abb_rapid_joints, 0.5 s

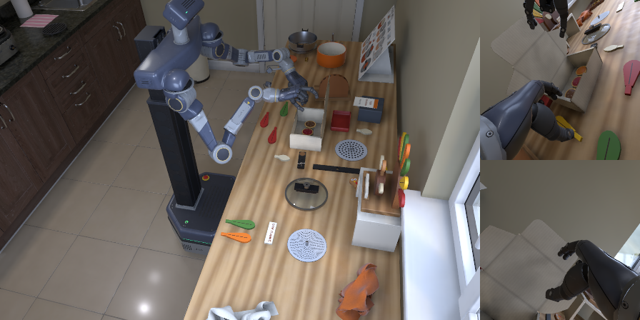R joints 6 32 -50 105 -33 -59 43, 584 8 231, 77 4 -64, 62 15 77, 76, tips 15 1 125, 24 92 126, 6 92 125, -10 40 66, -21 40 59. L joints 67 54 -76 102 71 -62 -19, 510 194 106, 15 -14 -98, -72 66 -21, 75, tips 15 -2 125, 24 -92 126, 6 -92 125, -10 -40 66, -21 -39 60. Torso joints 559. Base. Camera 732 -1437 1279, -24 68 -69, 96 25 -8
T_ROB_R: MoveAbsJ [5.7,32.5,-49.8,104.6,-33.1,-58.6,42.6], vmax, fine, tool0;
T_ROB_R: g_MoveTo 76.4;
T_ROB_R: Set_thumb [15.2,1.0,124.8];
T_ROB_R: Set_index [23.6,92.3,125.6];
T_ROB_R: Set_middle [5.9,92.4,125.3];
T_ROB_R: Set_ring [-9.7,40.1,65.8];
T_ROB_R: Set_little [-21.0,39.6,59.3];
T_ROB_L: MoveAbsJ [67.0,54.0,-75.5,102.1,70.6,-61.9,-19.2], vmax, fine, tool0;
T_ROB_L: g_MoveTo 75.3;
T_ROB_L: Set_thumb [15.0,-1.8,124.5];
T_ROB_L: Set_index [23.8,-92.3,125.7];
T_ROB_L: Set_middle [5.8,-91.9,125.3];
T_ROB_L: Set_ring [-10.1,-40.4,66.0];
T_ROB_L: Set_little [-21.5,-39.2,59.8];
Set_torso [559.1];
Set_base [0.0,0.0,0.0];

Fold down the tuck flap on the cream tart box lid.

T_ROB_R: MoveAbsJ [3.6,35.6,-47.0,92.4,-58.4,-48.5,67.9], vmax, fine, tool0;
T_ROB_R: g_MoveTo 76.5;
T_ROB_R: Set_thumb [15.2,1.0,124.9];
T_ROB_R: Set_index [23.5,92.4,125.6];
T_ROB_R: Set_middle [5.9,92.6,125.3];
T_ROB_R: Set_ring [-9.8,40.2,65.0];
T_ROB_R: Set_little [-20.8,39.6,59.4];
T_ROB_L: MoveAbsJ [67.1,53.9,-75.6,102.1,70.6,-61.9,-19.3], vmax, fine, tool0;
T_ROB_L: g_MoveTo 75.8;
T_ROB_L: Set_thumb [15.1,-1.4,124.5];
T_ROB_L: Set_index [23.7,-92.5,125.7];
T_ROB_L: Set_middle [5.9,-92.1,125.3];
T_ROB_L: Set_ring [-10.2,-40.7,66.1];
T_ROB_L: Set_little [-20.7,-38.6,59.8];
Set_torso [560.1];
Set_base [-0.2,0.0,0.0];
